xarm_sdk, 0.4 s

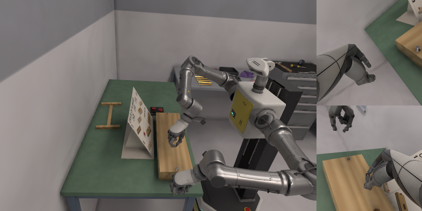R 573 217 134, 2 1 -100, 85 52 3, 0, tips 18 39 123, 19 63 124, 7 48 72, -11 45 64. L 598 478 103, 0 0 -100, -100 8 0, 14, tips 15 -29 134, 16 -72 135, 7 -47 80, -11 -43 71. Base. Camera 799 1021 866, -12 -85 -51, -99 10 7
right.set_servo_cartesian([573.3, 216.6, 134.3, 178.4, 0.1, 121.5])
right.set_gripper_position(0)
right.move_thumb(17.7, 39.0, 122.8)
right.move_index(18.6, 62.7, 124.5)
right.move_middle(7.2, 47.6, 72.2)
right.move_ring(-10.5, 44.7, 64.0)
left.set_servo_cartesian([598.1, 478.4, 103.1, -179.9, -0.1, -94.8])
left.set_gripper_position(113)
left.move_thumb(15.1, -29.4, 134.5)
left.move_index(16.2, -72.0, 135.1)
left.move_middle(7.1, -46.8, 79.8)
left.move_ring(-10.7, -43.0, 71.4)
base.move(0.0, 0.0, 0.0)

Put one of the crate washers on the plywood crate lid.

right.set_servo_cartesian([576.5, 278.2, 130.9, 177.8, -0.1, 125.6])
right.move_thumb(18.6, 44.7, 121.0)
right.move_index(19.8, 56.5, 121.3)
right.move_middle(7.2, 47.6, 70.3)
right.move_ring(-10.5, 45.7, 62.7)
left.set_servo_cartesian([598.5, 478.3, 102.9, -179.9, -0.2, -94.8])
left.move_thumb(14.8, -28.6, 133.8)
left.move_index(16.1, -71.8, 135.1)
left.move_middle(6.9, -47.1, 79.7)
left.move_ring(-10.8, -43.0, 71.5)
base.move(0.0, 0.2, 0.0)
